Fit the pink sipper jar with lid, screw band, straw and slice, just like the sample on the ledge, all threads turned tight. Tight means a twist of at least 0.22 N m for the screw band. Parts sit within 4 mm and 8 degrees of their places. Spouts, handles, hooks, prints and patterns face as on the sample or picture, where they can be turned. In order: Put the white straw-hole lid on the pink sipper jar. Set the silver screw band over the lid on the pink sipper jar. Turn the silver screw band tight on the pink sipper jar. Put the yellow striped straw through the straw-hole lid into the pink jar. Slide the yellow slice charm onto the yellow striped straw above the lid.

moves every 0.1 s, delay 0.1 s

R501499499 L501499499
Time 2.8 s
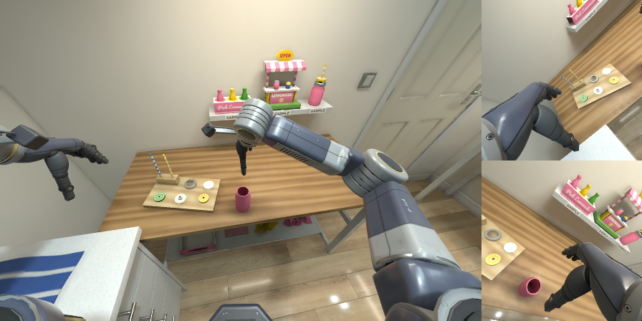C542 R502592354500600500498500600096t515488623i521606624m504606625r487607622l472604602e576568313 L405574317500600500502500400096t515512623i521394624m504394625r487393622l472396602e374569237 E499542

E510501
E534503
E567507
E598510
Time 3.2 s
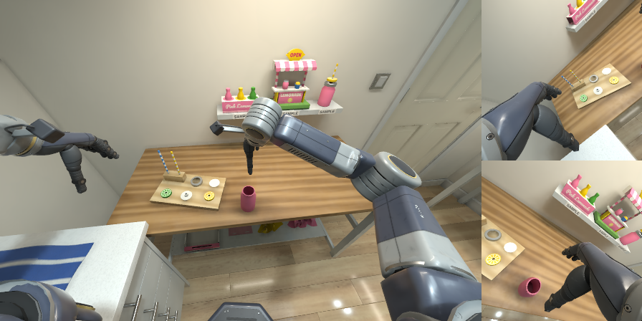C543 R518592353500600500510500599096t515488623i521606624m504606625r487607622l472604602e586567303 L417573328500600500490500401096t515512623i521394624m504394625r487393622l472396602e376569253 E506543

E616511
E617511
E601510
E569507
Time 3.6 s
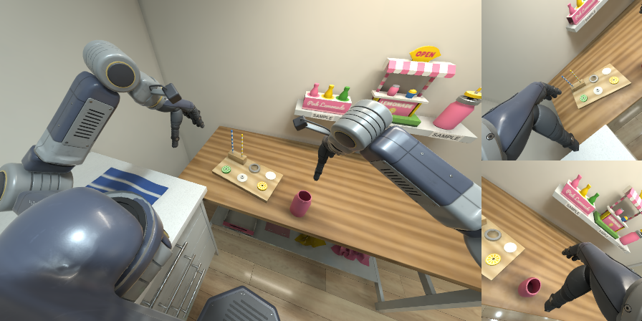C545 R569591334500600500552500586096t515488623i521606624m504606625r487607622l472604602e609566261 L467573355500600500448500414096t515512623i521394624m504394625r487393622l472396602e398568304 E532545

hold
hold
hold
hold
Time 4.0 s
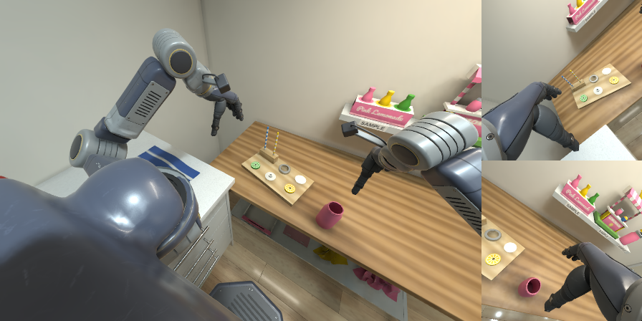C546 R586590321500600500566500575096t515488623i521606624m504606625r487607622l472604602e613566241 L490572360500600500434500425096t515512623i521394624m504394625r487393622l472396602e413568322 E542546

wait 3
B500499503
B499497511
B498493522
B498489532
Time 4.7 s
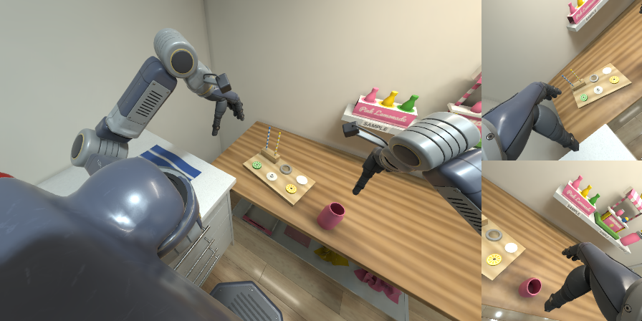C547 R586590321500600500566500575096t515488623i521606624m504606625r487607622l472604602e613566241 L490572359500600499434500425096t515512623i521394624m504394625r487393622l472396602e413568322 E542546

B498486542
B497484551
B496482558
B496480565
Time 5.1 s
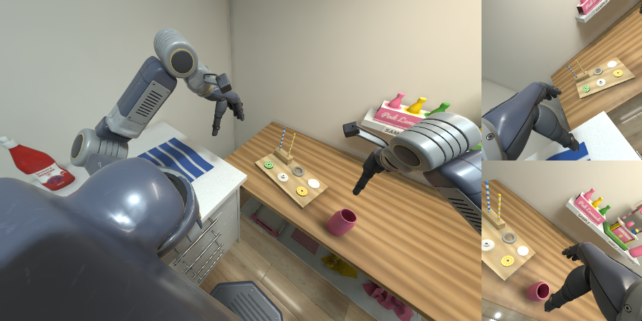C546 R587590320500600500566500575096t515488623i521606624m504606625r487607622l472604602e613566241 L490572359500600500434500425096t515512623i521394624m504394625r487393622l472396602e413567322 E542546

B496478570
B496476574
B496475576
R501500498 B496475577
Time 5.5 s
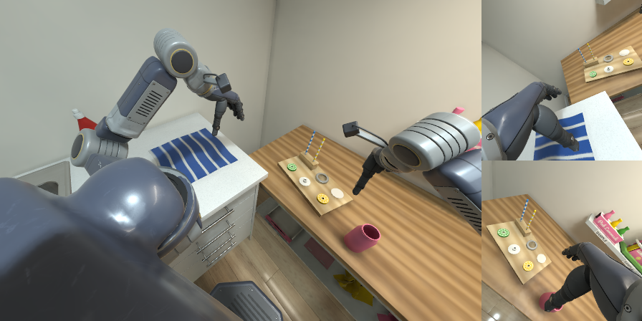C546 R587590321500600500566500575096t515488623i521606624m504606625r487607622l472604602e613566241 L490572359500600500434500425096t515512623i521394624m504394625r487393622l472396602e413568322 E542546

B496476577
B497476575
B497477570
B496480565
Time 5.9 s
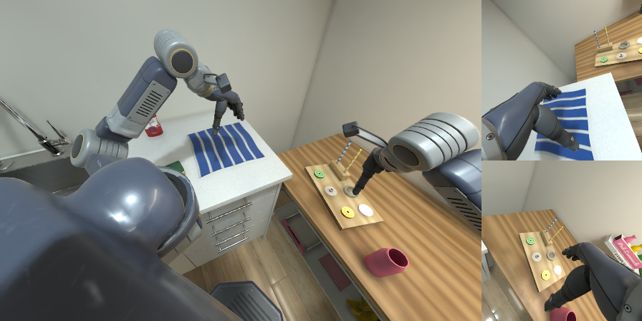C546 R587590321500600500566500575096t515488623i521606624m504606625r487607622l472604602e613566241 L490572360500600500434500425096t515512623i521394624m504394625r487393622l472396602e413568322 E542546

B496482559
B497484551
B498486542
B498490532
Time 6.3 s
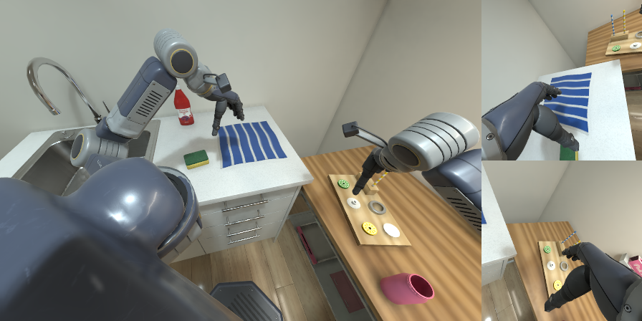C546 R587590321500600500566500575096t515488623i521606624m504606625r487607622l472604602e613566241 L490572360500600500434500425096t515512623i521394624m504394625r487393622l472396602e413568322 E542546

B498493522
B499497512
hold
hold
